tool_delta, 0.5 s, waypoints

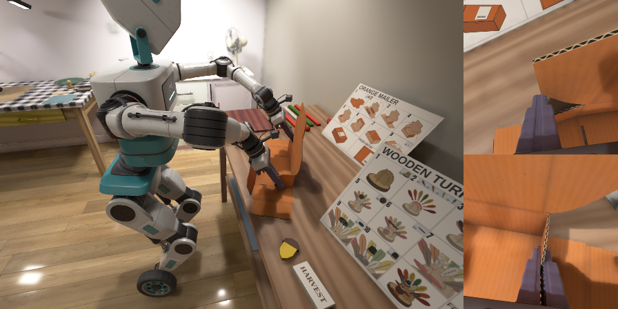R 186 566 640, 57 81 -9, -15 0 -99, 3. L 294 526 906, 60 79 -11, -18 0 -98, 0. Base. Camera 585, 0 56 83, 100 0 0

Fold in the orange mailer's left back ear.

R488501521501497500501 L451579477500478500500 B500500500
